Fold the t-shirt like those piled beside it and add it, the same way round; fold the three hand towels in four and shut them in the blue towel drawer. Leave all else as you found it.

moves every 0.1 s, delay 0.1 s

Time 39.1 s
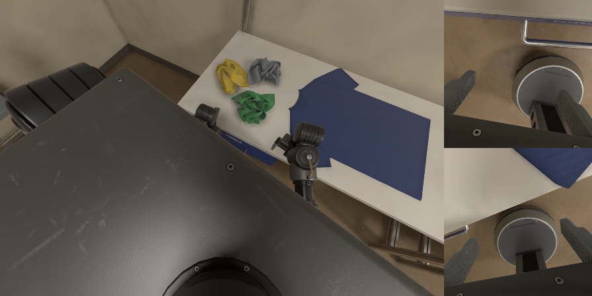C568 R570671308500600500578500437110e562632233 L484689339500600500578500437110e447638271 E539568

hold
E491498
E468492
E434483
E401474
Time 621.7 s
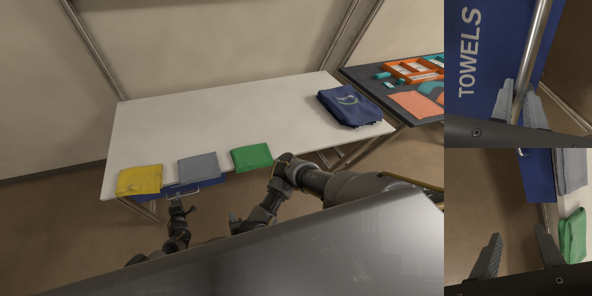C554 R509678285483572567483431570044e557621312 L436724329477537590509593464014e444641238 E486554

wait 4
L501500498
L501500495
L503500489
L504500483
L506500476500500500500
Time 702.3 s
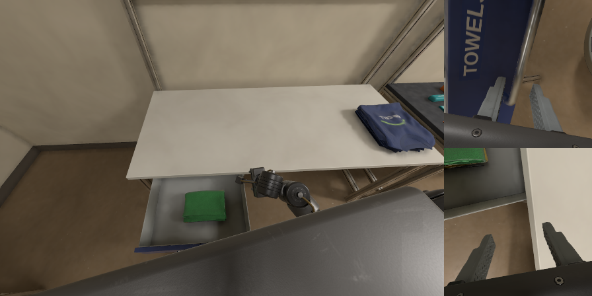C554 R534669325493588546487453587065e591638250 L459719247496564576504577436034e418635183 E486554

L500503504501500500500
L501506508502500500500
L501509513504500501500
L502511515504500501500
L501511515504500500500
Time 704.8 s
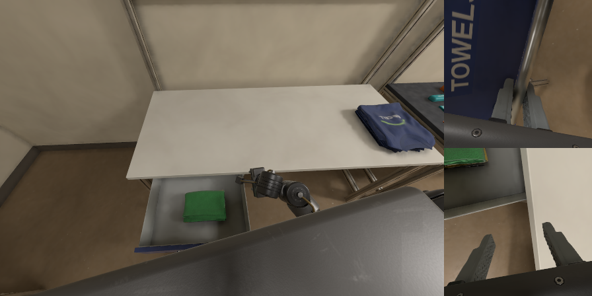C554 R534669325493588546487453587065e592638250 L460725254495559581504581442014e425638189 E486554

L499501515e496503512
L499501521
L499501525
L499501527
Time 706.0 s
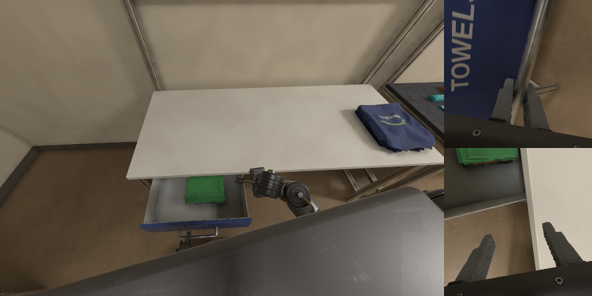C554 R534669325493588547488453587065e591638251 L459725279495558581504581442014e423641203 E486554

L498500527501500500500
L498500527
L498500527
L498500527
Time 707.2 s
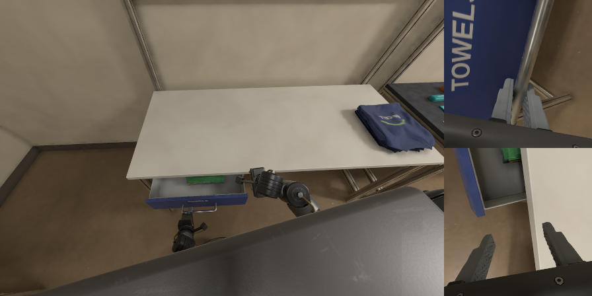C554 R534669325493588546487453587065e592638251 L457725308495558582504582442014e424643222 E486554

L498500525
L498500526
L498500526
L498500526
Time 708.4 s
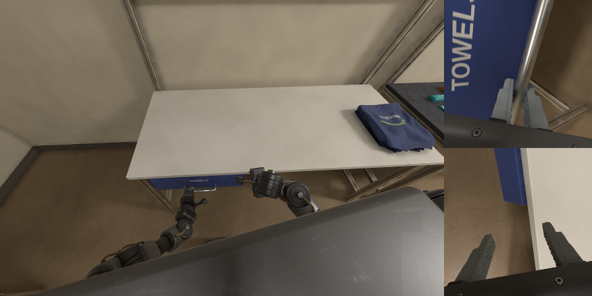C554 R534669325493588546488453587065e592638251 L455725337495558582504582443014e433640244 E486554

L499500508
hold
hold
hold
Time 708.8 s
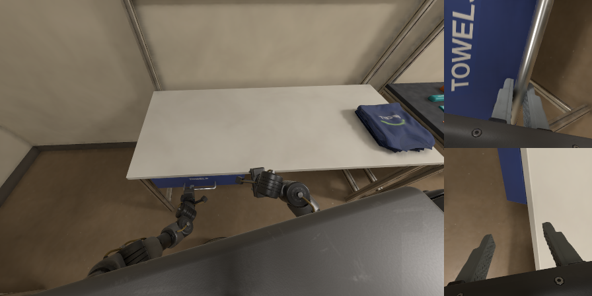C554 R534669325493588547487453587065e592638251 L455725339495558582504582442014e434639247 E486554

L500500503
L499500504
L499500505
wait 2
L500500504501500500520
L500500503
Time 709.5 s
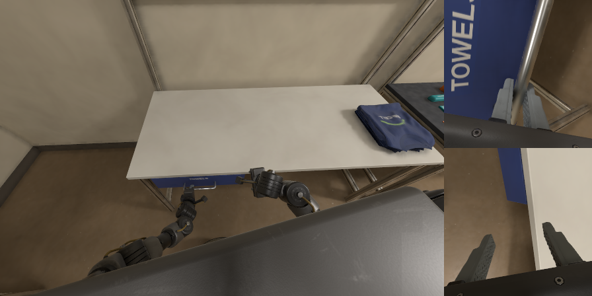C554 R534669325493588547488453587065e592638251 L455725339495558581504582442014e434639247 E486554

L500500502
L501500498
hold
hold
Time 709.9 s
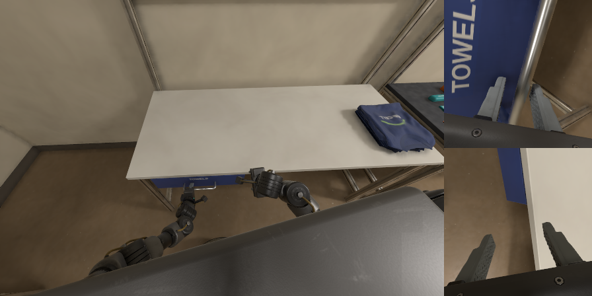C554 R534669325493588546487453587065e592638250 L455725339495557582504582443034e435639247 E486554

hold
R499500500 L499501500
R500500500
L500500500
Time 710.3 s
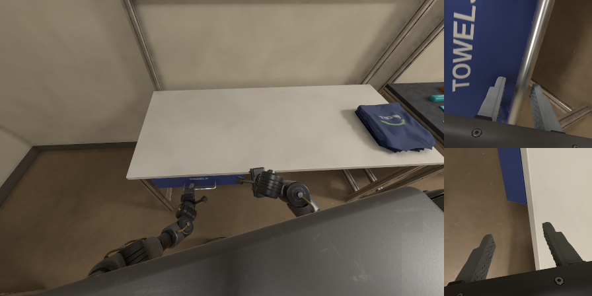C554 R533669325493588546488453587065e592638251 L455725339495557582504582443034e435639247 E486554

hold
L501498498
L500497495
L500493490
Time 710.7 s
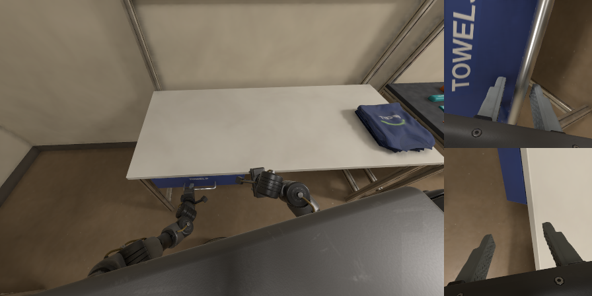C554 R534669325493588546487453587065e592638250 L455724339495557582504582443034e434639246 E486554

L500489483
L502484476499500500504
L501480471
L501478469497500500512e468501473
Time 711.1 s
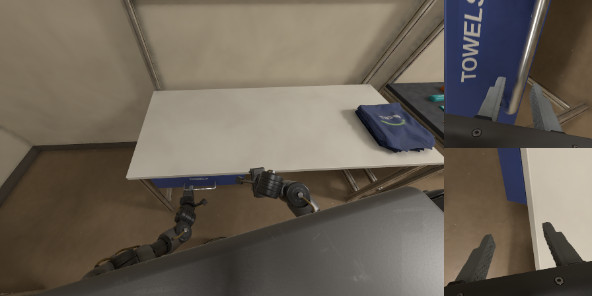C554 R534669325493588546487453587065e592638250 L456721333495558581504582442034e427641239 E486554

L500477469495500500500
L498477469493500500508
L496477469493501499500
L494476470493501499508
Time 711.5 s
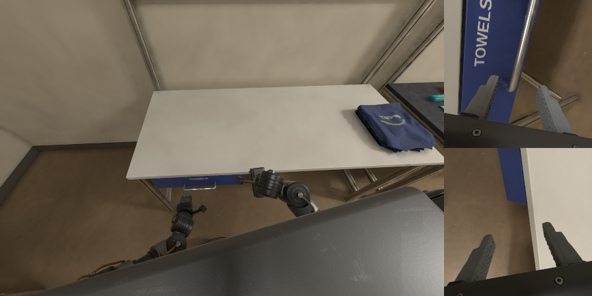C554 R534669325493588546488453587065e591638250 L456711320495563578504578437054e416641229 E486554

L493476470493500500500
L492476472493500500506
L492479475493500500500
L493483481494500500500
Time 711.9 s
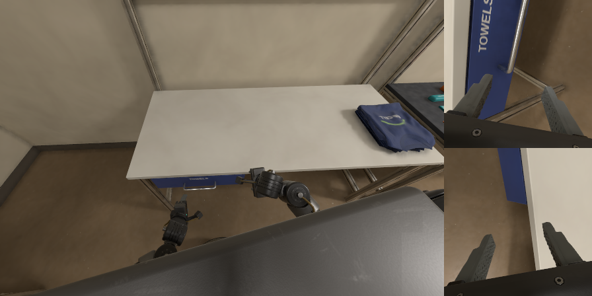C554 R534669325493588546488453587065e592638250 L453702309496570571504571430068e406639221 E486554

L495489487
L497494493498500500500
hold
L500499500500500500503
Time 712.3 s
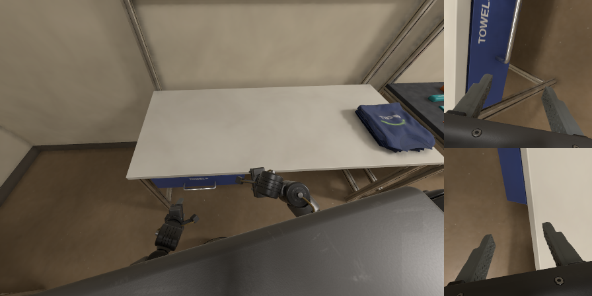C554 R534669325493588546487453587065e592638250 L451697303496574567504567426068e402637217 E486554

hold
hold
hold
hold
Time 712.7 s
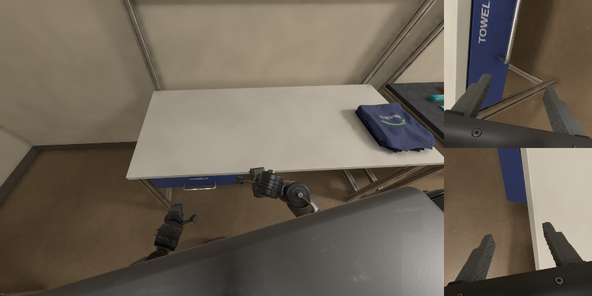C554 R534669325493588546487453587065e591638250 L451697303496574567504567426071e402637217 E486554

hold
hold
hold
hold
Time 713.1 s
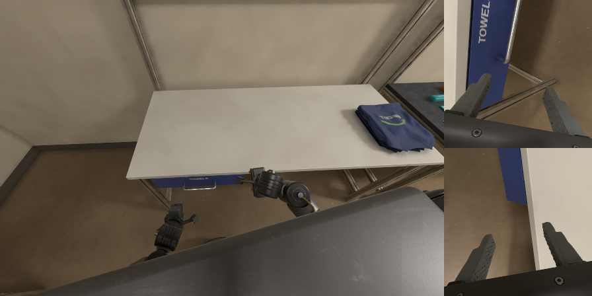C554 R534669325493588546487453587065e591638250 L451697303496574567504567426071e402637217 E486554

hold
hold
hold
hold
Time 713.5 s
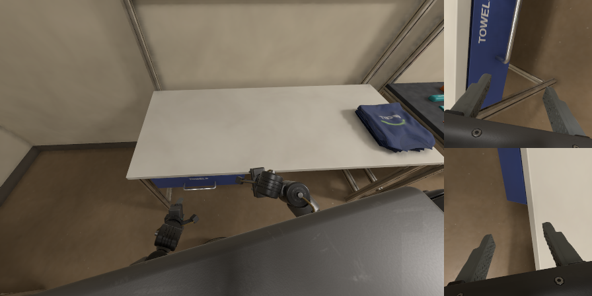C554 R534669325493588546487453587065e591638250 L451697303496574567504567426071e402637217 E486554

done
